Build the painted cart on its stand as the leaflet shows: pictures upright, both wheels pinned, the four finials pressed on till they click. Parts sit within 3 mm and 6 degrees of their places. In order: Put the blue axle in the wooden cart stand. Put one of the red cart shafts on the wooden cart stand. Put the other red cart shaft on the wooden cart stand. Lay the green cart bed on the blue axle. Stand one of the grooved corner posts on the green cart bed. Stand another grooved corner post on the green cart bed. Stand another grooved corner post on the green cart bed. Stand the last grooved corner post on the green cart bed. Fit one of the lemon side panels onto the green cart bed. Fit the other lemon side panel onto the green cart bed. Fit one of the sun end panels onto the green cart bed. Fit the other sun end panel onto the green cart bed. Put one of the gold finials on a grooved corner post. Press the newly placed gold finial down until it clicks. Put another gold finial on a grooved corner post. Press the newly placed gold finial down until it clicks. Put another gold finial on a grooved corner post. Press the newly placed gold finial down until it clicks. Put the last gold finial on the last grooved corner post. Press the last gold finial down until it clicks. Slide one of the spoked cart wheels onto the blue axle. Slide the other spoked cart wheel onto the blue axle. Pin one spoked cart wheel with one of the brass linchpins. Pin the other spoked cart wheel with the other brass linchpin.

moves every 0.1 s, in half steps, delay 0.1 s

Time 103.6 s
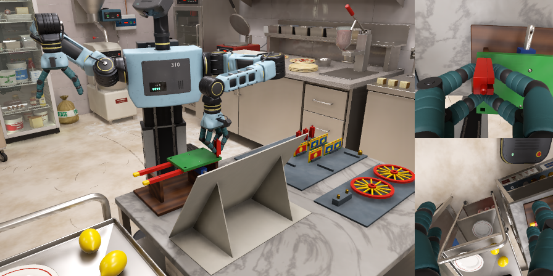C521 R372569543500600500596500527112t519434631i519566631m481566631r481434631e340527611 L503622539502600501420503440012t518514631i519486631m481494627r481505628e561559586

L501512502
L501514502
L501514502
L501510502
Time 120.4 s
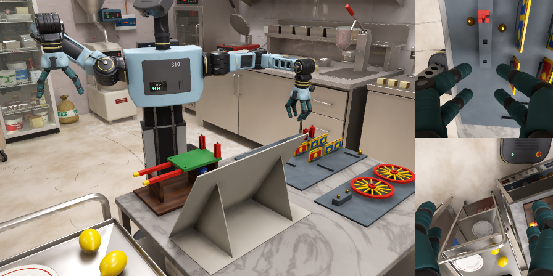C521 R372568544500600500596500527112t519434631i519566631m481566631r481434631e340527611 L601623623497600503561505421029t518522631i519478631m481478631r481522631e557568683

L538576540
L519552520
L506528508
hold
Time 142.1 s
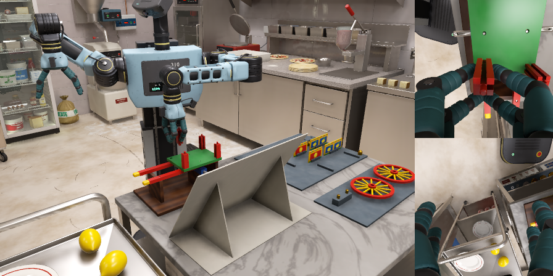C521 R371569543500600500596500527112t519434631i519566631m481566631r481434631e340527611 L464613534500600502555502416012t518514630i519486630m481494627r481505627e533559567

L468556488
L487534496
hold
hold
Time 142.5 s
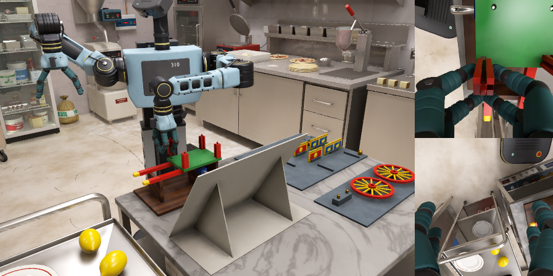C521 R372569543500600500596500527112t519434631i519566631m481566631r481434631e340527611 L460620532500600501558501419012t518514630i519486630m481494627r481505627e529562566

hold
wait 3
L503498505
hold
hold
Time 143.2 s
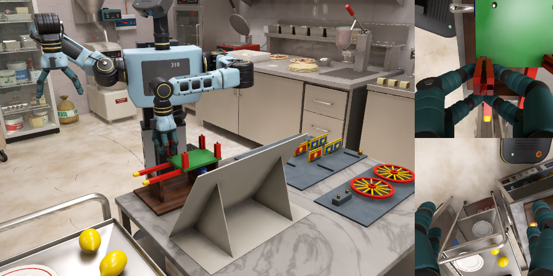C521 R372569543500600500596500527112t519434631i519566631m481566631r481434631e340527611 L460620532499600500558500419012t518514630i519486630m481494627r481505627e529562566

hold
L503504503
L503508503502500501500
hold
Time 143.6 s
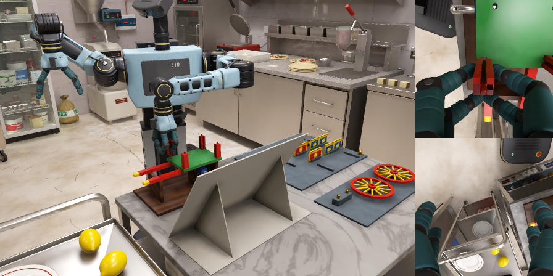C521 R372569543500600500596500527112t519434631i519566631m481566631r481434631e340527611 L460621533499600500558501419012t518514630i519486630m481494627r481505627e529562566

hold
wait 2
L501500504
L501502504
L501504504
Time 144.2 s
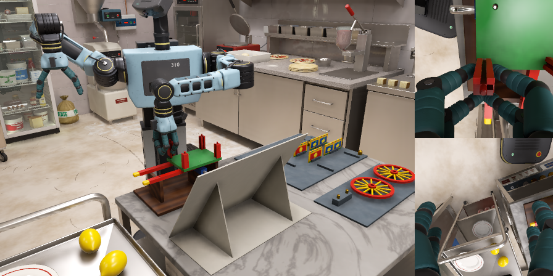C521 R372569543500600500596500527112t519434631i519566631m481566631r481434631e340527611 L460621533499600501558501419012t518514630i519486630m481494627r481505627e529563566

L501508502
L501510502
L501512502
L501514502
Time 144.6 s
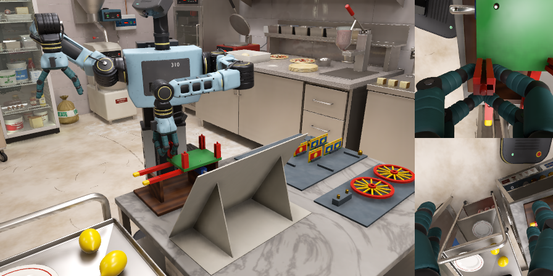C521 R372569543500600500596500527112t519434631i519566631m481566631r481434631e340527611 L460623533499600501558501419012t518514630i519486630m481494627r481505627e529563566

hold
L501506502
hold
hold
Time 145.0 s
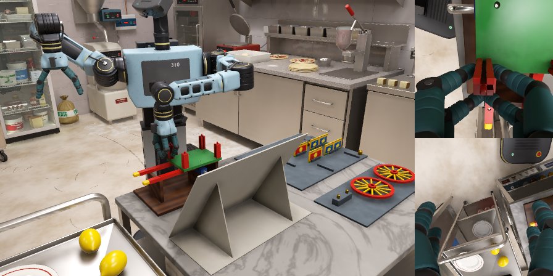C521 R372569543500600500596500527112t519434631i519566631m481566631r481434631e340527611 L460624533499600501558501419013t518514630i519485631m481494628r481506628e529564566

hold
Lt500488495i500520491m500511494r500489494
Lt500495498i500509497m500505498r500495498
Lt500501500i500499500m500499500r500501500
Lt500503500i500497500m500497500r500503500
Lt500504500i500495500m500495500r500505500
Lt500507500i500493500m500490501r500511501
Lm500489502r500512502
Lt500504501m500490503r500511503
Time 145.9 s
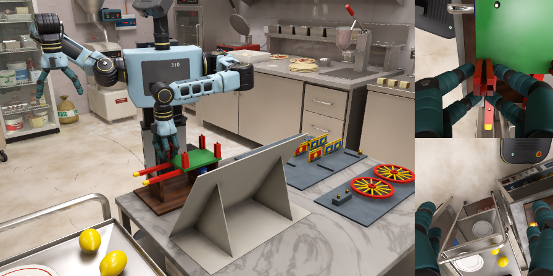C521 R372569543500600500596500527112t519434631i519566631m481566631r481434631e339527611 L460625533499600501558501419024t518520630i519480631m481487628r481513628e529564566

Li500499500m500493502
L503476503m500495502
L505444506499498502500m500497501r500502501
L517410511501498502500
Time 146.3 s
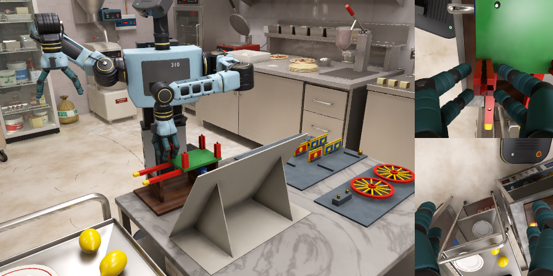C521 R372569543500600500596500527112t519434631i519566631m481566631r481434631e340527611 L460623533499600501558501419029t518523631i519478631m481479631r481521631e529563566

L534386520r500501500
L566386536r500501500
L599400552503500503500
L628434567
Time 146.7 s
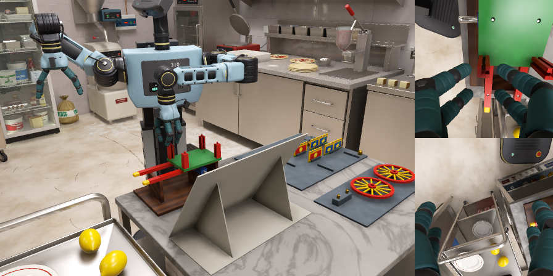C521 R372569543500600500596499527112t519434631i519566631m481566631r481434631e340527611 L466607536498600501559502419029t518523631i519478631m481478631r481522631e538556570

L647466575
L656492580504498501500
L657508582
L657516582
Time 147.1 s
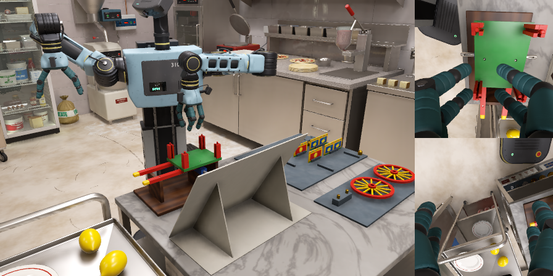C521 R372569543500600500596499527112t519434631i519566631m481566631r481434631e339527611 L488601546496600502559504419029t518523631i519478631m481478631r481522631e559556584

L659518583506500500500
L659520583
L661520583
L662520581
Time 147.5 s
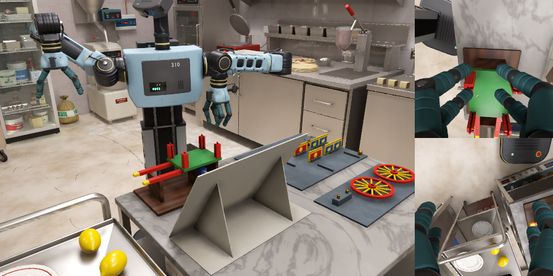C521 R372568543501600500596499527112t519434631i519566631m481566631r481434631e339527611 L512604558495600503559505420029t518523631i519478631m481478631r481522631e575560608

L660518581502498499500
L660520581
L660520581
L659522583
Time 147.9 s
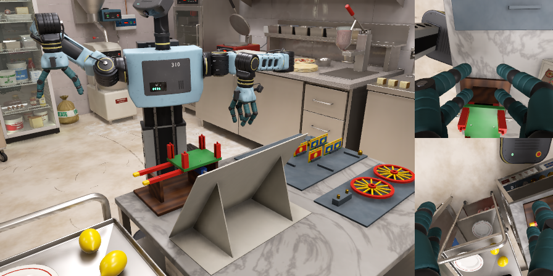C521 R372568543500600500596500527112t519434631i519566631m481566631r481434631e339527611 L537607570494600503560506420029t518523631i519478631m481478631r481522631e579562636

L659522583
L659524585501498496500e466502630
L656524586e462502614
L655526588499498496500e460506599
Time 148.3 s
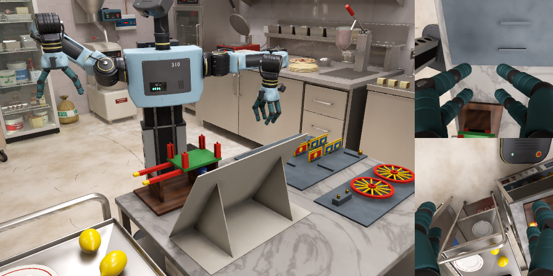C521 R372568543500600500596500527112t519434631i519566631m481566631r481434631e339527611 L561610582495600504560506420029t518523631i519478631m481478631r481522631e575562657

L653528589e461504582
L652532593499500496500e463502568
L652532593500500494500e470502554
L651536595498498493500
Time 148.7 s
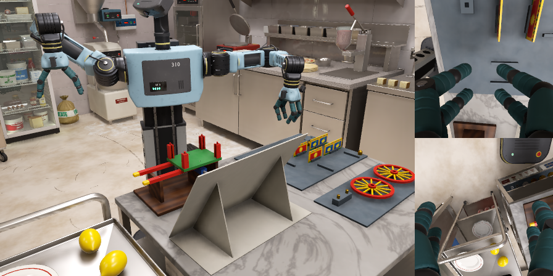C521 R372568543500600500596500527112t519434631i519566631m481566631r481434631e339527611 L585615595495600503561505421029t518523631i519478631m481478631r481522631e569563669

L649538594
L647544596498498493500
L645548595e502502501
L633558587498500493500e507504492
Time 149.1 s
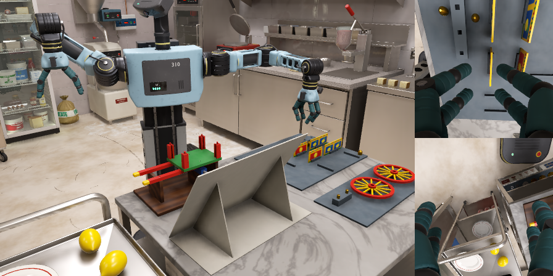C521 R372568544500600500596500527112t519434631i519566631m481566631r481434631e339527611 L608621609497600501561503421029t518523631i519478631m481478631r481522631e567562671

L617568576e513508483
L589578560e514506481
L559582540500500494500e512508481
Re499504498 L532564524e508508488
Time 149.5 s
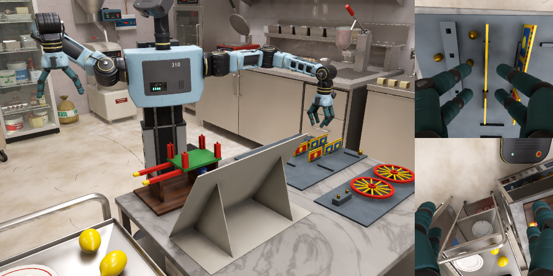C521 R372568544500600500596500527112t519434631i519566631m481566631r481434631e339527611 L625631620498600500561501421029t518523631i519478631m481478631r481522631e570563668

Re502496501 L513540512
hold
hold
hold
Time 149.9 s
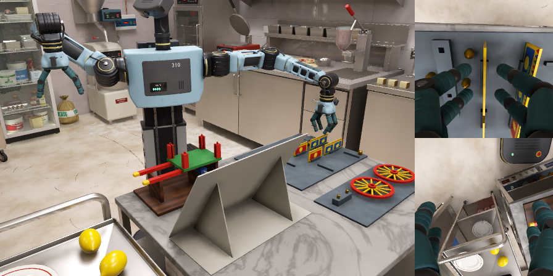C521 R372568543500600500596500527112t519434631i519566631m481566631r481434631e340527611 L628638622500600500561500421029t518523631i519478631m481478631r481522631e570564667

L499500502
Lt500496500i500503500m500504500r500496500
Lt500495500i500504500m500505500r500495500
Lt500495500i500504500m500505500r500495500
Lt500495500i500504500m500505500r500495500
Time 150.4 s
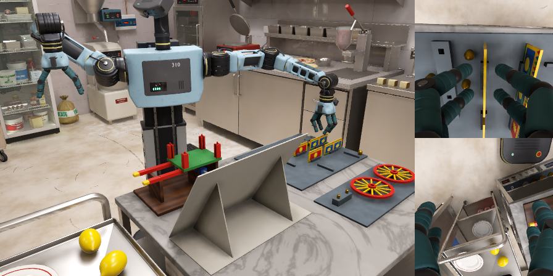C521 R372568543500600500596500527112t519434631i519566631m481566631r481434631e340527611 L628638622500600500561500421023t518519631i519480631m481481631r481519631e570564667

Li500504500r500496500
Lt500499500i500501500r500498500
Lt500494498i500509498m500509497r500491497
Lt500498499i500501499m500502499r500498499
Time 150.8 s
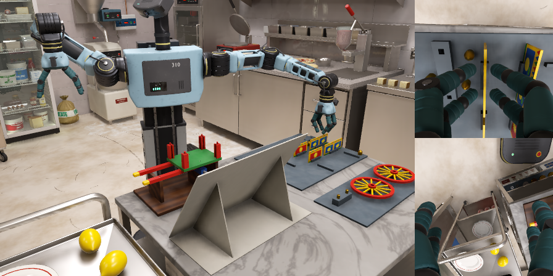C521 R372568544500600500596500527112t519434631i519566631m481566631r481434631e340527611 L628638622500600500561500421016t518515631i519484631m481485631r481515631e570564667

Lt500494498i500507497m500508497r500492497
Lt500502501i500498501m500497501r500503501
hold
Lm500495502
hold
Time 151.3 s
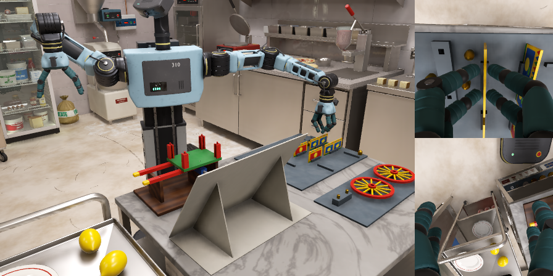C521 R372568544500600500596500527112t519434631i519566631m481566631r481434631e340527611 L628638622500600500561500421011t518513631i519486630m481488630r481513630e570564667

hold
hold
L498498499
L496498499
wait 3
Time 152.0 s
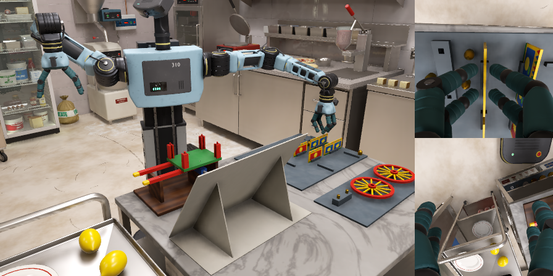C521 R372568543500600500596500527112t519434631i519566631m481566631r481434631e340527611 L628638622500600500561500421012t518514631i519485631m481486631r481514631e570564668

L498514499
L501532498
L501546498
L500552500
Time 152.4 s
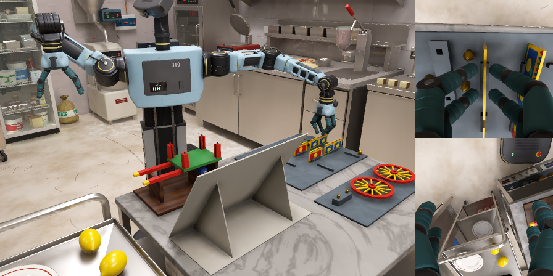C521 R372568544500600500596500527112t519434631i519566631m481566631r481434631e340527611 L628642621500600500562500421013t518514631i519485631m481486631r481514631e571564666

L500544500
L499532502
L500518500
hold
